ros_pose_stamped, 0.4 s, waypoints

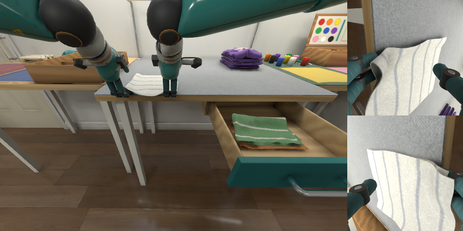R 626 10 825, 72 0 -70, -70 2 -72, 77, tips 0 -46 145, 12 48 146, -12 49 146. L 617 171 824, 73 0 -69, 69 -1 73, 71, tips 0 46 146, 12 -42 147, -12 -43 147. Base. Head 0 35. Camera 190 0 977, 82 0 -57, 0 -100 0
right_pose: {position: {x: 0.6257, y: 0.0103, z: 0.8250}, orientation: {x: -0.646, y: 0.656, z: -0.272, w: 0.280}}
right_gripper: {position: 0.0775}
right_thumb: {thumb_x: 0.0000, thumb_y: -0.0464, thumb_z: 0.1454}
right_index: {index_x: 0.0115, index_y: 0.0476, index_z: 0.1463}
right_middle: {middle_x: -0.0115, middle_y: 0.0487, middle_z: 0.1464}
left_pose: {position: {x: 0.6170, y: 0.1707, z: 0.8241}, orientation: {x: 0.651, y: 0.648, z: 0.281, w: 0.278}}
left_gripper: {position: 0.0712}
left_thumb: {thumb_x: 0.0000, thumb_y: 0.0458, thumb_z: 0.1458}
left_index: {index_x: 0.0115, index_y: -0.0423, index_z: 0.1467}
left_middle: {middle_x: -0.0115, middle_y: -0.0426, middle_z: 0.1465}
base: {forward: 0.0000, left: 0.0000, turn_left: 0.000}
head: {pan: 0.000, tilt: 0.612}

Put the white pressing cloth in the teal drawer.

right_pose: {position: {x: 0.6223, y: 0.0110, z: 0.8195}, orientation: {x: -0.645, y: 0.655, z: -0.275, w: 0.283}}
right_gripper: {position: 0.0643}
right_thumb: {thumb_x: 0.0000, thumb_y: -0.0402, thumb_z: 0.1454}
right_index: {index_x: 0.0115, index_y: 0.0391, index_z: 0.1461}
right_middle: {middle_x: -0.0115, middle_y: 0.0399, middle_z: 0.1464}
left_pose: {position: {x: 0.6136, y: 0.1704, z: 0.8205}, orientation: {x: 0.651, y: 0.647, z: 0.282, w: 0.279}}
left_gripper: {position: 0.0595}
left_thumb: {thumb_x: 0.0000, thumb_y: 0.0403, thumb_z: 0.1458}
left_index: {index_x: 0.0115, index_y: -0.0347, index_z: 0.1467}
left_middle: {middle_x: -0.0115, middle_y: -0.0349, middle_z: 0.1465}
base: {forward: 0.0000, left: -0.0001, turn_left: 0.000}
